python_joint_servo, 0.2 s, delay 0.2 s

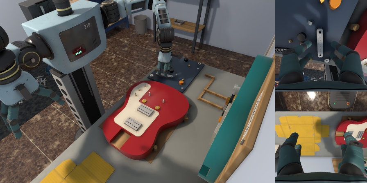R joints 0 108 28 113 -61 107 122, 354 -360 321, 0 0 -100, 0 100 0, 112, tips 19 -66 131, 19 66 131, -19 66 131, -19 -66 131. L joints 97 74 -111 124 -96 77 -27, 386 281 51, 0 -1 -100, 23 -97 1, 48, tips 18 32 130, 19 -32 131, -19 -32 131, -19 32 131. Torso joints 676. Base. Camera 776 -415 684, -47 53 -71, 80 60 -7
right.servo_j([-0.004, 1.894, 0.494, 1.970, -1.061, 1.862, 2.129])
right.gripper.move(0.112)
right.move_thumb(0.019, -0.066, 0.131)
right.move_index(0.019, 0.066, 0.131)
right.move_middle(-0.019, 0.066, 0.131)
right.move_ring(-0.019, -0.066, 0.131)
left.servo_j([1.685, 1.287, -1.931, 2.156, -1.681, 1.336, -0.465])
left.gripper.move(0.048)
left.move_thumb(0.018, 0.032, 0.130)
left.move_index(0.019, -0.032, 0.131)
left.move_middle(-0.019, -0.032, 0.131)
left.move_ring(-0.019, 0.032, 0.131)
torso.move(0.676)
base.move(0.000, 0.000, 0.000)

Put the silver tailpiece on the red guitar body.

right.servo_j([-0.003, 1.894, 0.494, 1.971, -1.062, 1.862, 2.130])
left.servo_j([1.676, 1.285, -1.936, 2.151, -1.693, 1.331, -0.461])
left.gripper.move(0.049)
left.move_thumb(0.018, 0.032, 0.131)
left.move_index(0.019, -0.033, 0.131)
left.move_middle(-0.019, -0.033, 0.131)
